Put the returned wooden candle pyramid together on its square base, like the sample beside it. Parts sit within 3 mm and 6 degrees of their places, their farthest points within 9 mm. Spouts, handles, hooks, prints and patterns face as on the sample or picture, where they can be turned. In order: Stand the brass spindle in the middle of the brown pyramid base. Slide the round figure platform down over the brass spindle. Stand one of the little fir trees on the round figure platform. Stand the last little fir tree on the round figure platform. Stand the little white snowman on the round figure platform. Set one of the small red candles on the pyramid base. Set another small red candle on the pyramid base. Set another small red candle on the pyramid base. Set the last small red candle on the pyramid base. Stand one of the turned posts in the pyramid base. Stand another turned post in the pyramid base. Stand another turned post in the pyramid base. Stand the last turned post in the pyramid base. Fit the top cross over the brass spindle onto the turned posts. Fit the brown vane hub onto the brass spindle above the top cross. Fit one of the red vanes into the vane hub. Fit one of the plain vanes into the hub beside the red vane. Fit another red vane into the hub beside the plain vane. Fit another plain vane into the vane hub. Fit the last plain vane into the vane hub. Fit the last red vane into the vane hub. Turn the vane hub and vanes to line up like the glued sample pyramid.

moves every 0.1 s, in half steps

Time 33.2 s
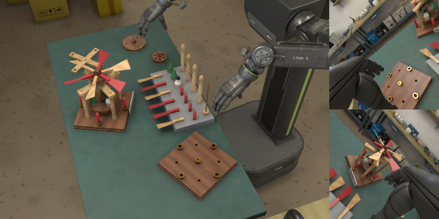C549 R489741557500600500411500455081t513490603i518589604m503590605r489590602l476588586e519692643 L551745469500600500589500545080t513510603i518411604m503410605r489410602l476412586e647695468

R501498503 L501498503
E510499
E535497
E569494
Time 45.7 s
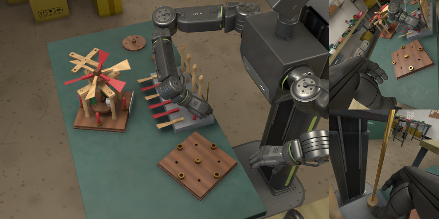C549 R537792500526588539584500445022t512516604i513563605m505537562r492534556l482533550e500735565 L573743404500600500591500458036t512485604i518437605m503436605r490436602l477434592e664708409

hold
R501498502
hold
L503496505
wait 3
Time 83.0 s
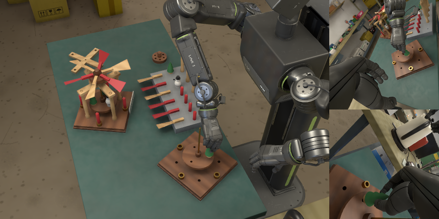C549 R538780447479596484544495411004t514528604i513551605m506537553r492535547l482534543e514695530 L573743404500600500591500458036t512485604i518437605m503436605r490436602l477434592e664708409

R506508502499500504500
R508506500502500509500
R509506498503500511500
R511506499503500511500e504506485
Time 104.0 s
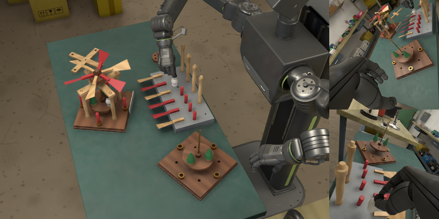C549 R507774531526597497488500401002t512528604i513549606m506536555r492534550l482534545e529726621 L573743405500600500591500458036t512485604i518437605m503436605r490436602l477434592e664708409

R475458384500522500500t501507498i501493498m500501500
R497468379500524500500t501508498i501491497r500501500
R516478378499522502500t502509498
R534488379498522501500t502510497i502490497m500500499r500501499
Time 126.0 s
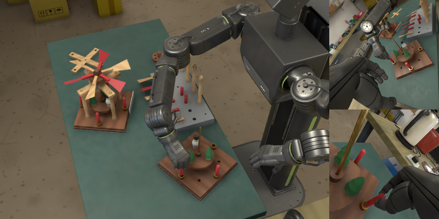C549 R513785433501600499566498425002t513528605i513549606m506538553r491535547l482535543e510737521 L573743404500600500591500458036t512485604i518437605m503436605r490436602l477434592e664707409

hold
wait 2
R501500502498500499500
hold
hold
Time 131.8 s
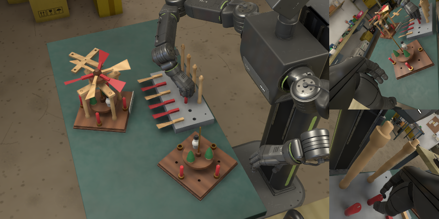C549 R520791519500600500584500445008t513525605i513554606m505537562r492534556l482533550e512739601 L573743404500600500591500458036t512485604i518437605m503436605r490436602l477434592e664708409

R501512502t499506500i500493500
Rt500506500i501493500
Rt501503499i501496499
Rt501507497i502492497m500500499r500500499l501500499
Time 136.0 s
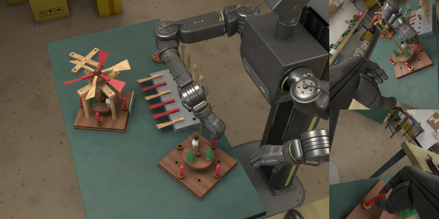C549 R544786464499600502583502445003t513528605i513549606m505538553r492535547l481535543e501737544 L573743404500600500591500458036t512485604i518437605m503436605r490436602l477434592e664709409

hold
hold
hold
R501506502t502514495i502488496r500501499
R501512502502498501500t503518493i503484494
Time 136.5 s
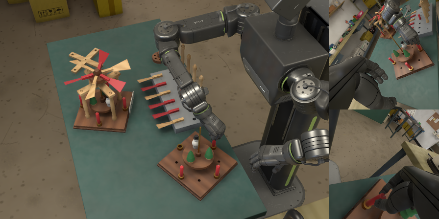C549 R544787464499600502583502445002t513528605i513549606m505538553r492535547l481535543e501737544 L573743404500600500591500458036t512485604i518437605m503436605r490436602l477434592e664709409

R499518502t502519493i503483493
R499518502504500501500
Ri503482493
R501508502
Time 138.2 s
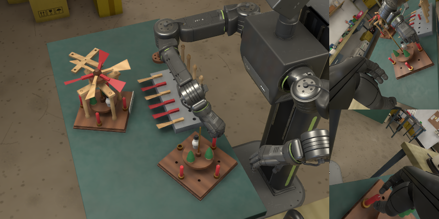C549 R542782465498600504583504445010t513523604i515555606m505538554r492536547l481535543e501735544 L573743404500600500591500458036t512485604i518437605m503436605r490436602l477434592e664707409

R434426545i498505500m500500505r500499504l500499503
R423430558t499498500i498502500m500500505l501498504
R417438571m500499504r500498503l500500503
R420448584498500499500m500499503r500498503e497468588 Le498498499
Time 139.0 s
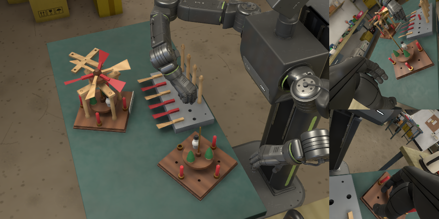C549 R518767494499600502583502445015t512520604i513559606m505536562r492533555l482533549e501725575 L573743404500600500591500458036t512485604i518437605m503436605r490436602l477434592e664707409

R453502622e533480610
R458512621501500498500e539480603
R473530617498500499500e544490599
R491550611e546508591
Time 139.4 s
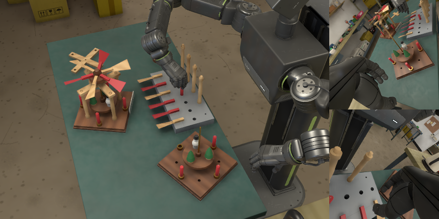C549 R511770514500600500583500444015t512520604i513559606m505536562r492534555l483533550e507721593 L573743404500600500591500458036t512485604i518437605m503436605r490436602l477434592e664707409

R511568600e546524583
R525578587
R528570567
R523552547
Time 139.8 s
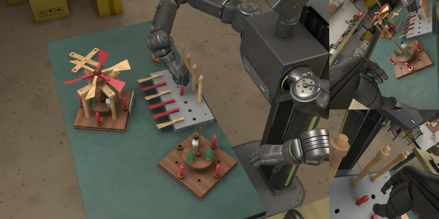C549 R514781527500600500583500445015t512520604i513559606m505536562r492534555l483533550e515726607 L573743404500600500591500458036t512485604i518437605m503436605r490436602l477434592e664708409

R514530526500500500500
hold
hold
hold
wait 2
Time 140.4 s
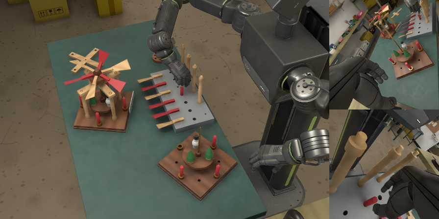C549 R516785530500600500583500445015t512520604i513559606m505536562r492534555l483533550e517728609 L573743404500600500591500458036t512485604i518437605m503436605r490436602l477434592e664708409

hold
hold
R502500499
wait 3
R501514502
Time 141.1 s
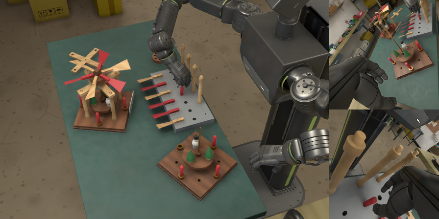C549 R516785530500600500583500445015t512520604i513559606m505536562r492534555l483533550e517728609 L573743404500600500591500458036t512485604i518437605m503436605r490436602l477434592e664708409

R501530502500498500500t500502500i500497500
R501540502t500504500i500494500
R501538502t500504500
R501524502t500504500i500494500
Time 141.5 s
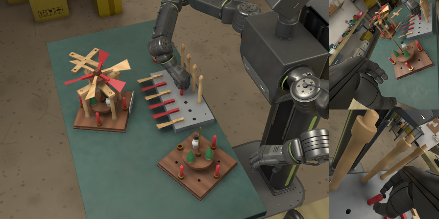C549 R516791530500600500584500445010t513523604i513554606m505536562r492534555l483533550e516730608 L573743404500600500591500458036t512485604i518437605m503436605r490436602l477434592e664708409

R502510501t500504500i500494500
R502502501i501494500
Rt500504500i501494500
Rt500501500i500497499
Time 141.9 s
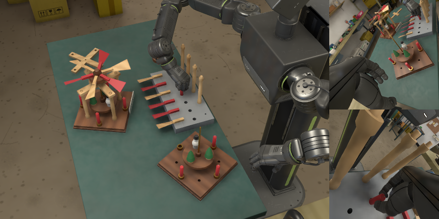C549 R516792530500600500584500445004t513526605i513549606m505536562r492534555l483533550e516731608 L573743404500600500591500458036t512485604i518437605m503436605r490436602l477434592e664708409

Rt501505498i501493497m500500499r500500499
Rt501509497i502490496m500500497r500500497l500500498
R501496502i502492497
R502480501i501492497m500500497
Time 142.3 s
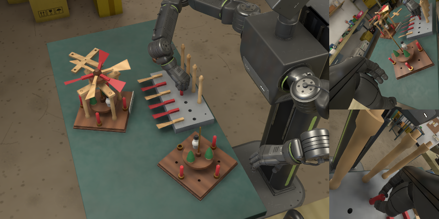C549 R516792530500600500584500445003t513526604i514547605m505537560r492534554l482533549e516731608 L573743404500600500591500458036t512485604i518437605m503436605r490436602l477434592e664708409

R502458501m500500497r500500498l501500498
R502442494r500500498e501474498
R500436484t501509498m500500497r500500498l500500498
R499450450
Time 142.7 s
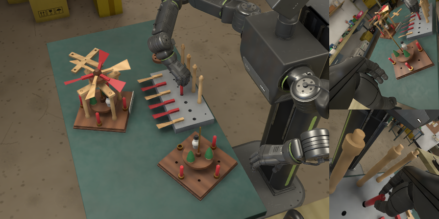C549 R516784529500600500584500445003t513526604i513547605m505537557r492534551l483533546e516727608 L573743404500600500591500458036t512485604i518437605m503436605r490436602l477434592e664707409

R498468415m500500497r500500498l500500498
R495482385
R496488373e439490385
R496490368m500501498r499501498l500501499e447486378
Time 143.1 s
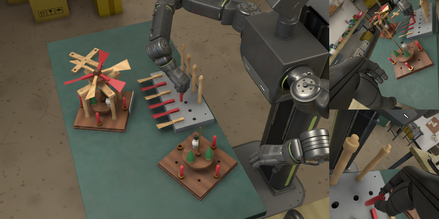C549 R515780515500600501584500445003t513527604i513548605m506537554r492533549l483533545e507725593 L573743404500600500591500458036t512485604i518437605m503436605r490436602l477434592e664707409

R497490369
R497490369
R495490368
R495494368e485500370
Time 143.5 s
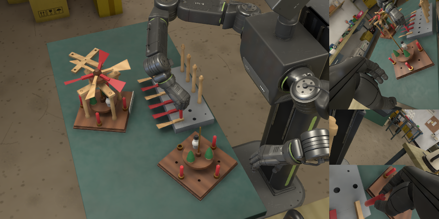C549 R514778489500600501584500446003t513527604i513548605m506538553r491534548l482534544e500724571 L573743404500600500591500458036t512485604i518437605m503436605r490436602l477434592e664708409

R495498370498502501500r500501499l500501499e494504374
R497506385e502506385
R498516406e507514405
R499530440
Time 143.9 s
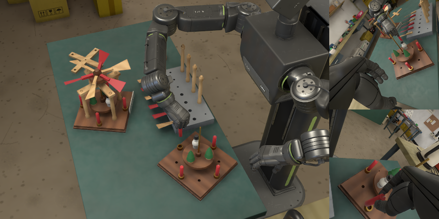C549 R513778470500600501584500445003t513527604i513548605m506538553r492535547l482535543e500725551 L573743404500600500591500458036t512485604i518437605m503436605r490436602l477434592e664707409

R498536468
R499528489
hold
R501504502
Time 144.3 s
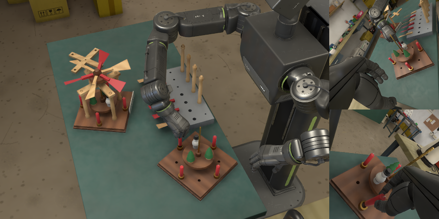C549 R513783464500600500583500445003t513527604i513548605m506538553r492535547l482535543e500728546 L573743404500600500591500458036t512485604i518437605m503436605r490436602l477434592e664707409

hold
R501500502
hold
R502504501503500503500
R502506501505500505500t502509497i501492498r500501500
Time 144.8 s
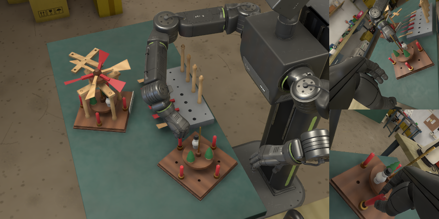C549 R513784463499600500583501445003t513527604i513548605m506538553r492535547l482535543e500728546 L573743404500600500591500458036t512485604i518437605m503436605r490436602l477434592e664707409

R504508499507500506500
R504508499507500506500
R504506501
hold
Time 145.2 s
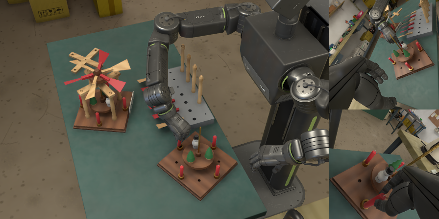C549 R513786463496600505583506445003t513528604i513549606m506538553r492536547l482535543e501727544 L573743404500600500591500458036t512485604i518437605m503436605r490436602l477434592e664707409

hold
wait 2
R501498502497500497500
R499498504494500492500
R499498504492500490500
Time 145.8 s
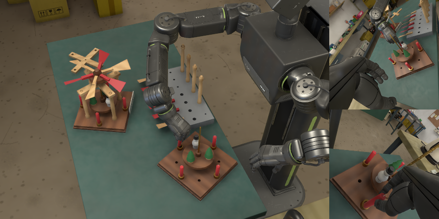C549 R513786463498600503583504445003t513528604i513549606m506538553r492536547l482535543e501728545 L573743404500600500591500458036t512485604i518437605m503436605r490436602l477434592e664707409

R497498503493500488500
hold
R501500502
R501500502498500499500
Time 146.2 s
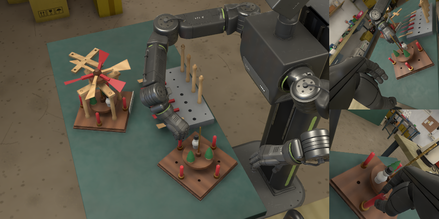C549 R513786463503600500583498445003t513528604i513549606m506538553r492536547l482535543e501731546 L573743404500600500591500458036t512485604i518437605m503436605r490436602l477434592e664707409

hold
R501498502t500507498i502490496
hold
hold
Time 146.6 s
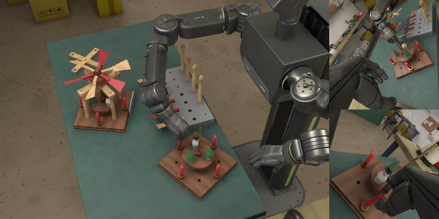C549 R513786463503600500583497445003t513527604i514548605m506538553r492536547l482535543e501731546 L573743404500600500591500458036t512485604i518437605m503436605r490436602l477434592e664707409

R501500502
R501504504498500499500
R501506504
R501508504t502509498i501492498
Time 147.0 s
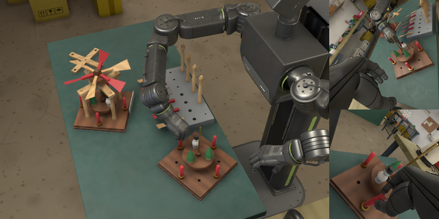C549 R513786463503600499583497445003t513527604i514547605m506538553r492536547l482535543e500731546 L573743404500600500591500458036t512485604i518437605m503436605r490436602l477434592e664707409

hold
R501506502
hold
hold
R501500502
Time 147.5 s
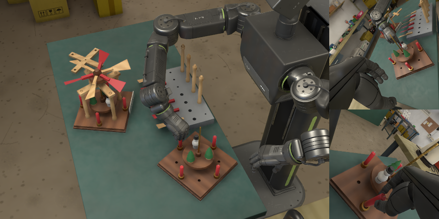C549 R513786463503600499583497445003t513527604i514547606m506538553r492536547l482535543e500732546 L573743404500600500591500458036t512485604i518437605m503436605r490436602l477434592e664707409

R501494502
R501494502
hold
hold
hold
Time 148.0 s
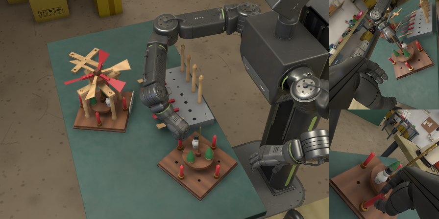C549 R513786463503600499583497445003t513527604i514548606m506538553r492536547l482535543e500731547 L573743404500600500591500458036t512485604i518437605m503436605r490436602l477434592e664707409

hold
hold
R501498504
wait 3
R501500502499500502500
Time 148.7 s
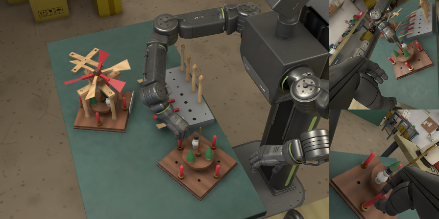C549 R513786464503600499583497445003t513527604i514548606m506538553r492536547l482535543e500731547 L573743404500600500591500458036t512485604i518437605m503436605r490436602l477434592e664707409

R501502502
R501504502
R501506502e500496492
R501506502e500496492
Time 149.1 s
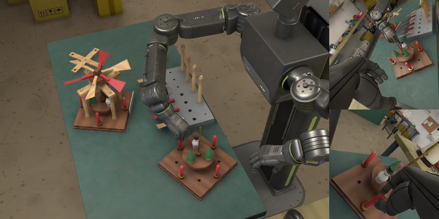C549 R513786464503600499583497445003t513527604i514548606m506538553r492536547l482535543e500731547 L573743404500600500591500458036t512485604i518437605m503436605r490436602l477434592e664707409

Re501496498
hold
hold
R499506502502500501500t502510497i502489496
R499512502t502515495i502484493
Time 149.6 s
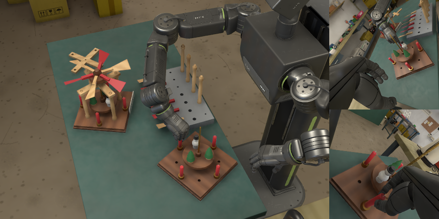C549 R513787464503600499583497445003t513527604i514548606m506538553r492536547l482535543e500731546 L573743404500600500591500458036t512485604i518437605m503436605r490436602l477434592e664707409

R502516501502500499500
R502516501t502517494i503483493
R501512502
hold
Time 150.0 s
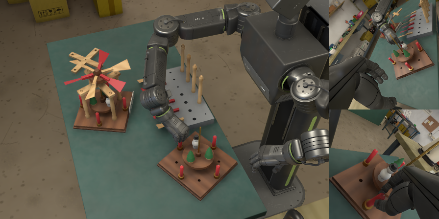C549 R513789463503600500583497445002t513528604i517547606m506538553r492536547l482535543e501732546 L573743404500600500591500458036t512485604i518437605m503436605r490436602l477434592e664707409

hold
R501500502t502512496i498485494
R501498502t501504499i499495498
Rt501499500i500501500
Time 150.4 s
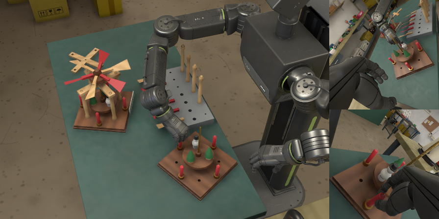C549 R513789464503600500583497445002t512528604i517547606m506538553r492536547l482535543e501732546 L573743404500600500591500458036t512485604i518437605m503436605r490436602l477434592e664707409

R501496502t501499500i501501500
R501480502t501498500i501502500
R502460507t500498500i500502500
R509444527500496500500t500494500i499507499m500499502r500500501l500500501
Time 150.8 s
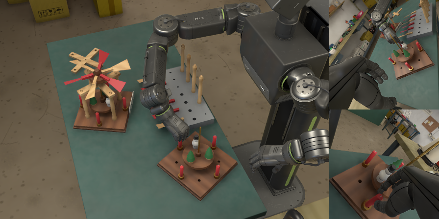C549 R513787464503600500583497445006t513525604i518550606m506538553r492536547l482535543e500731546 L573743404500600500591500458036t512485604i518437605m503436605r490436602l477434592e664707409

R517440552500492500500t500494500i498509499m500500505l500499503
R529442578499490502500t500496500i498507499m500500505r500498505e493460573
R535446596499488502500t500499500i497503500m500500505r500499503l501499504e496460586
R540450606499486502500i497501500m500500505r500497504l500500503e501462591
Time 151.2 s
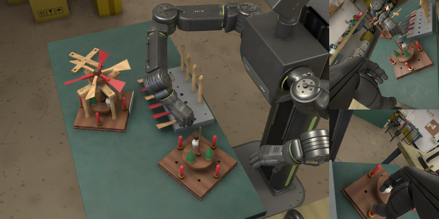C549 R517777475502600500586498449015t513520604i516558605m506537558r492534551l482534546e499724557 L573743404500600500591500458036t512485604i518437605m503436605r490436602l477434592e664708409

R542450608500484500500i497500500m500499504r500498503
R541452610500484500500r500499503
R541452610502486501500l500500501
R541452610502486501500r500501502l501499502
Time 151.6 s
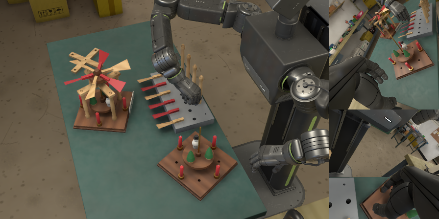C549 R524768493501600499590499457014t513520604i513558605m506536562r492533554l481534548e501720574 L573743404500600500591500458036t512485604i518437605m503436605r490436602l477434592e664707409

R542452608502486501500e527480592
R540452606500486500500m500500501e533482587
R537456601500486500500e536484582
R532464583501488498500e533488571
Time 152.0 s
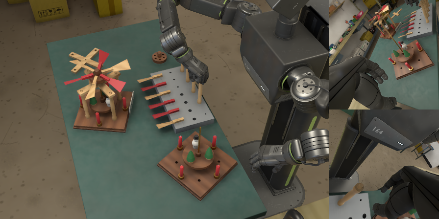C549 R530760511500600499593500464014t513520604i513558605m506536562r492533555l482533550e506717591 L573743404500600500591500458036t512485604i518437605m503436605r490436602l477434592e664707409

R523474562502490499500e527484548
R513484537
hold
hold
